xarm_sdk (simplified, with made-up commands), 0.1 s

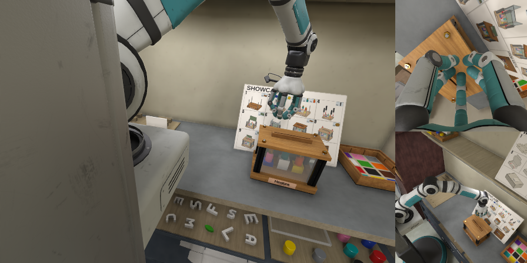R 608 -355 230, 0 0 -100, -5 -100 0, 20, tips 0 -18 146, 17 -6 146, 11 14 146, -10 15 146, -17 -5 146. Base. Camera -133 -192 486, 86 20 -46, 25 -97 6
arm.set_servo_cartesian([607.5, -355.2, 230.5, -179.8, -0.2, -3.1])
arm.set_gripper_position(109)
arm.move_thumb(0.0, -18.4, 146.2)
arm.move_index(17.2, -5.5, 146.4)
arm.move_middle(11.2, 14.0, 146.3)
arm.move_ring(-10.5, 14.7, 146.2)
arm.move_little(-17.5, -5.2, 146.2)
base.move(0.0, 0.0, 0.0)

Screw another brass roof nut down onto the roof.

arm.set_servo_cartesian([606.6, -371.1, 236.4, -180.1, 0.2, 22.5])
arm.set_gripper_position(111)
arm.move_thumb(0.0, -18.5, 146.2)
arm.move_index(16.6, -5.7, 146.0)
arm.move_middle(11.1, 13.8, 146.5)
arm.move_ring(-10.3, 14.9, 146.1)
arm.move_little(-17.4, -5.1, 146.2)
